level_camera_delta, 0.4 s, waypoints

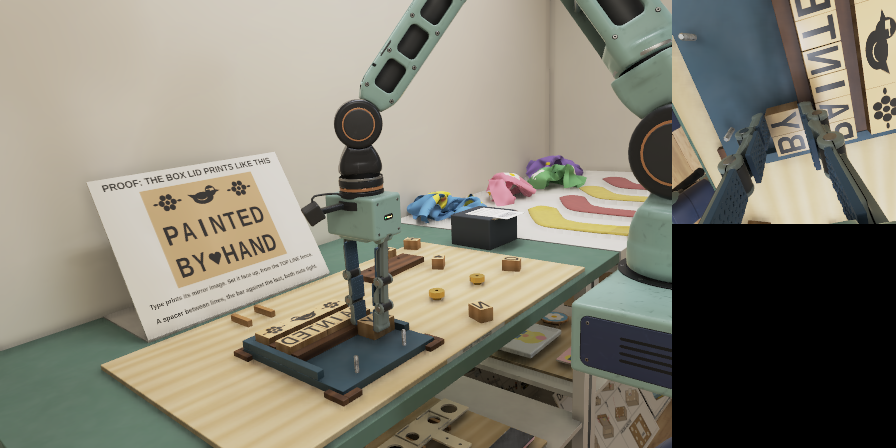R 24 321 788, -1 100 0, -70 -1 71, 33. Base. Camera 379, -2 22 97, 100 8 0

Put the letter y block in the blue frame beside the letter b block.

R501500500500500500515 B500500500
